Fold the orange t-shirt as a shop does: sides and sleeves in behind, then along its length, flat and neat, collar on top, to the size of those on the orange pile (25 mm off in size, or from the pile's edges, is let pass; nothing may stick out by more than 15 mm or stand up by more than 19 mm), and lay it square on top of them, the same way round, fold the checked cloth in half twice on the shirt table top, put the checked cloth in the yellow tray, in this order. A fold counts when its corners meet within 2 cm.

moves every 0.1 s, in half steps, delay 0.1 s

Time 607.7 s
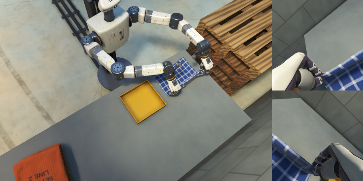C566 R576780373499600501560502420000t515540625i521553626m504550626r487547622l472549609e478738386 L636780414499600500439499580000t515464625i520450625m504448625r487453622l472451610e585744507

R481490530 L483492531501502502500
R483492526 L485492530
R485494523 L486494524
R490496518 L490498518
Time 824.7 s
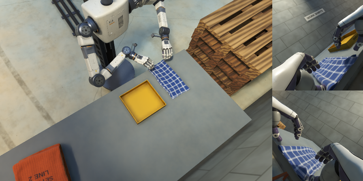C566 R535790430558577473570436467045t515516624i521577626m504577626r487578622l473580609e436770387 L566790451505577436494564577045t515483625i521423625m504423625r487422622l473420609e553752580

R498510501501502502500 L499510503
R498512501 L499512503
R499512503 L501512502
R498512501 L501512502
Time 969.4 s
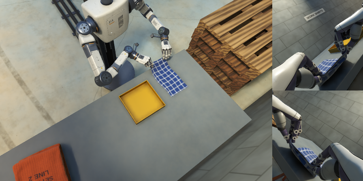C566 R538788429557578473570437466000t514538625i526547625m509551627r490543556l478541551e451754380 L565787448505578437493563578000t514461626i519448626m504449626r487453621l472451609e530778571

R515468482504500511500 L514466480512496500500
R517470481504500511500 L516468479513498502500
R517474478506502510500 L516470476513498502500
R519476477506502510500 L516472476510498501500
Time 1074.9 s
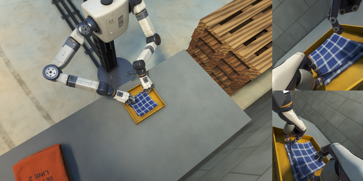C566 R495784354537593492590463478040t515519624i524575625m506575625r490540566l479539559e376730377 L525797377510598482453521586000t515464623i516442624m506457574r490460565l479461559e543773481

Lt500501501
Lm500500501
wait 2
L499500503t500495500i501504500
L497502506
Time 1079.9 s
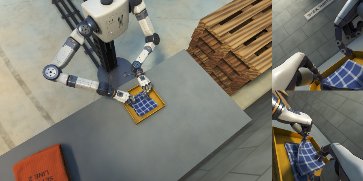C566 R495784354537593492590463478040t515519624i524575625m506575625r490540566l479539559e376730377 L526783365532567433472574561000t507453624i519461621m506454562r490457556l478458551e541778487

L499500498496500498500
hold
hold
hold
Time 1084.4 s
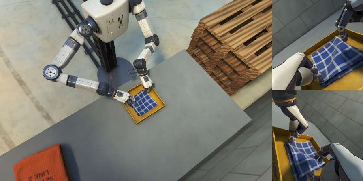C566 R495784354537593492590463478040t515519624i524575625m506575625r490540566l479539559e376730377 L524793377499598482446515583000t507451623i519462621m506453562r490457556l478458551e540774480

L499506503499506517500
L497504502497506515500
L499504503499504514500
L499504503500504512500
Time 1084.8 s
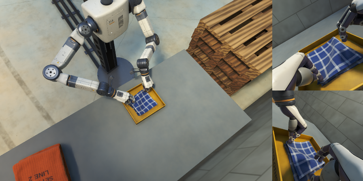C566 R495784354537593492590463478040t515519624i524575625m506575625r490540566l479539559e376730377 L523794377487597481448510585000t507451623i519462621m506453562r490457556l478458551e541775483

L501504502500502507500
L498502501499502505500
hold
hold
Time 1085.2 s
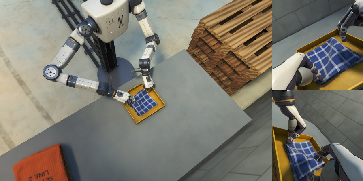C566 R495784354537593492590463478040t515519624i524575625m506575625r490540566l479539559e376730377 L522795377481596481449507586000t507451623i519462621m506453562r490457556l478458551e541776484

L500500500
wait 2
Lt509488496i501503498m500501501r500500501l500500501
Lt508506500i498487503m500503506r500501504
Lt507519502i497474505m500503510r500502509l501502504
Lt506525501i496469505m500502507l501503507
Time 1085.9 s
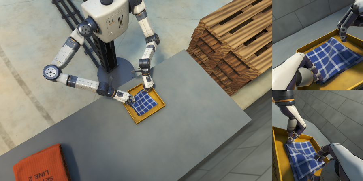C566 R495784354537593492590463478040t515519624i524575625m506575625r490540566l479539559e376730377 L522795377481596481449507586000t507452622i519461619m506455565r490458558l478458552e542776484

Lt507528502i496466506r500501505
Lt512527502i496467504m500501503r500500502
Lt504508500i499492500m500501504r500501501l500500502
Lt501499500i500502500
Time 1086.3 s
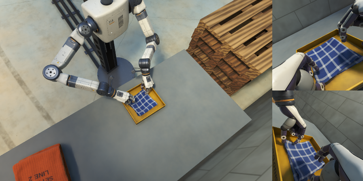C566 R495784354537593492590463478040t515519624i524575625m506575625r490540566l479539559e376730377 L522795377481596481449507586025t516480624i515424625m506457572r490459565l479461559e542776484

Lt498495500i500507500r500500501
Li500505500
Lm500499500
hold
hold
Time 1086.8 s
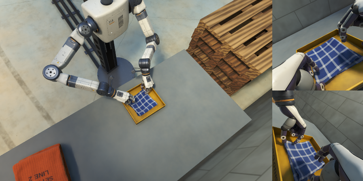C566 R495784354537593492590463478040t515519624i524575625m506575625r490540566l479539559e376730377 L522795377481596481449507586018t515476624i515430625m506457574r490460566l479461560e542776484

L500496500
L500492500
L500484500
L502480499500500496500
L503474498499502491500
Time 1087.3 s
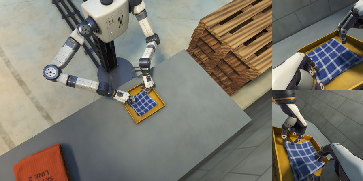C566 R495784354537593492590463478040t515519624i524575625m506575625r490540566l479539559e376730377 L522793377481596481449507586018t515476624i515430625m506456574r490460566l479461560e542776484

L508472498500502484500
L510474497498502480500
L510478497498502478500e513482490
L511482498499502479500e513482490
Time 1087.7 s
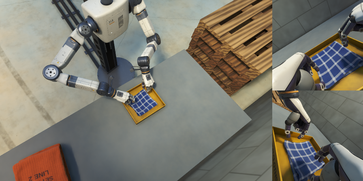C566 R495784354537593492590463478040t515519624i524575625m506575625r490540566l479539559e376730377 L524787377492598480452514587018t515476624i515430625m506456574r490460566l479461560e543773482

L511482498499502479500e511484491
L508486498498500480500
L506488499497500483500
L506492499498502489500
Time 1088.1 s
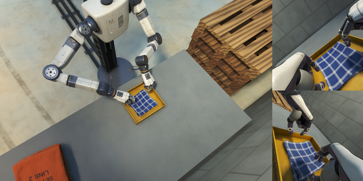C566 R495784354537593492590463478040t515519624i524575625m506575625r490540566l479539559e376730377 L527784376506598479455521587018t515476624i515430625m506456574r490460566l479461560e545770480

L504494500499502491500
L502496499
hold
hold
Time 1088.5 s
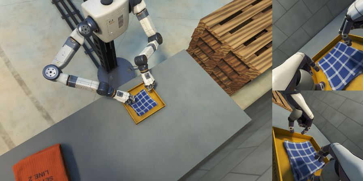C566 R495784354537593492590463478040t515519624i524575625m506575625r490540566l479539559e376730377 L528783376511597478457524587018t515476624i515430625m506456574r490460566l479461560e546769480

hold
Lt504497501i500497501m500500501
Lt527486499i500481500m499500514r500501505l500500501
Lt547466487i503455492m497471546r498493532l500500514
Lt548448469i506440479m496418545r494453553l493478540
Lt524439457i510447474m499398517r491408535l483435537
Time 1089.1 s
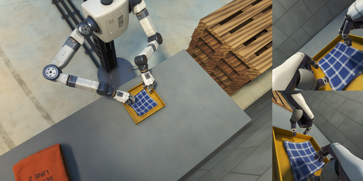C566 R495784354537593492590463478040t515519624i524575625m506575625r490540566l479539559e376730377 L528783376511597478457524587016t540465623i515411625m505456592r491461575l479462563e546769480

Lt495448460i509474484m501420487r491407505l481422515
Lt490471476i506491492m502465481r499441483l484440491
Lt493491493i501503502m501492494r501481487l495479490
Lt500507505i494522516m499521513r502502501l498496496
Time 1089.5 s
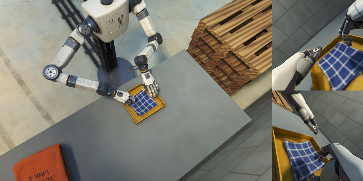C566 R495784354537593492590463478040t515519624i524575625m506575625r490540566l479539559e376730377 L528783376511597478457524587028t562400577i526362603m504354609r481364607l460388595e546769480

Lt494521513i491555526m499569515r503549516l502520511
Lt482534512i492578520m501597482r506589495l511556507
Lt469543502i498571506m503579455r507587463l518574478
Lt470536494i500541497m503538454r505551449l516556459
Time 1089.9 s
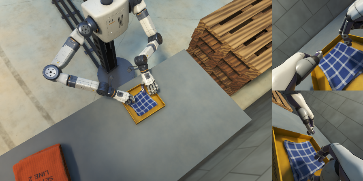C566 R495784354537593492590463478040t515519624i524575625m506575625r490540566l479539559e376730377 L528783376511597478457524587000t553417588i517410628m503419622r485409620l462406603e546769480

Lt478525493i501515497l510523464
Lt491511496i500504499m500501492l504503485
Li500499500r500500494l501500494
Rt504502501i500504500m500501500 Lt498502499i500502499
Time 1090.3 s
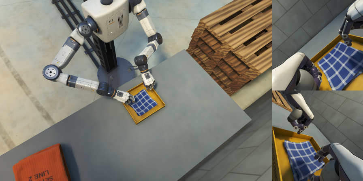C566 R495784354537593492590463478040t515519624i524575625m506575625r490540566l479539559e376730377 L528783376511597478457524587000t524454582i517449625m506457576r490460570l478462564e546769480

Rt527515499i502520499m500513503r500499505l500500501 Lt497502499
Rt548536487i502541493m500538501r499509535l499500516 Lt497502499i500502500
Rt549556469i503557478m499560490r494552554l492521540 Lt499501499
Rt524565456i501544478m498559479r493596532l483564537
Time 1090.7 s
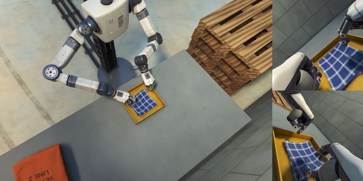C566 R495784354537593492590463478045t541531624i525594625m506589628r490538575l478538563e376730377 L528783376511597478457524587000t521456581i517451625m506456574r490460566l478461560e546769480

Rt496554460i500525483m498536482r494596498l482578513
Rt484533476i500509492m499515489r497559477l487559491
Rt492511492i499500501m500502498l496520491
Rt495495505i494478517m499478513r500496503l499503498
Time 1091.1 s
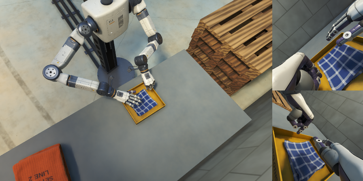C566 R495784354537593492590463478027t562599576i526638603m504646609r483639603l461612595e376730377 L528783376511597478457524587000t521456581i517452624m506456574r490460566l478461560e546769480

Rt494479512i490445527m499431513r502451521l501485509
Rt483465512i493422521m501404480r506409502l510444506
Rt472456502i497432507m502424457r507409464l517426479
Rt472461494m503464453r505445451l515442462
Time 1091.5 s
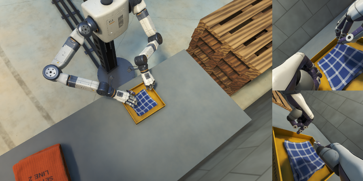C566 R495784354537593492590463478000t551584587i517590628m504580622r485595620l463596602e376730377 L528783376511597478457524587000t521456580i517452624m506456574r490460566l478461560e546769480

Rt480474496m501492476r502484466l510477463
Rt490489496i500494498
Rt496497498i500497499r500499494l501499494
Rt498498499i500498499m500500499r500500495l500500496 L499500498500502500500
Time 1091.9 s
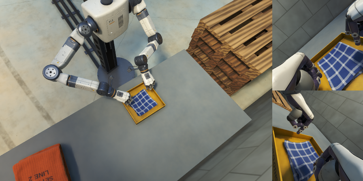C566 R495784354537593492590463478000t524546583i517551626m506544575r490540571l478538564e376730377 L528783376511597478457524587000t521456580i517452624m506456574r490460566l478461560e546769480

R500500500501502502500t497498499i500499500 L496500498500506500500
R500500500501504502500l500501498 L492500498497512499500
R499502503499504503500i500499500 L486502496496518500500
R499502503500506504500t500500499 L484502496496526500500
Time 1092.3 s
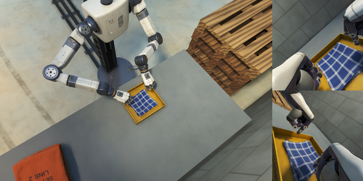C566 R495784354536593492590463477000t521544581i517549625m506544574r490540566l478538560e376730377 L527783376510597477461525589000t521456580i517452624m506456574r490460566l478461560e546769480

R498502501500506504500 L480502493494530501500
R498504501502508503500 L479502492493534500500
R498504501503508505500 L476502491493536500500
R498502501501508506500 L479502492494536501500
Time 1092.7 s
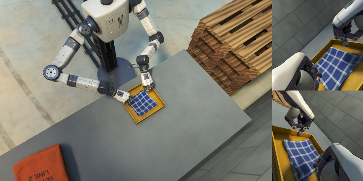C566 R494785354533594491590466473000t521544580i517548625m506544574r490540566l478539559e377731377 L522783374505596472479528594000t521456580i517452624m506456574r490460566l478461560e549769483

R497502499500508504500 L476502491494536501500
R497502502500508504500 L476504491494536501500
R497504502503508505500 L476504491492536502500e524480502
R498504501503508505500e505500497 L476502491492534502500
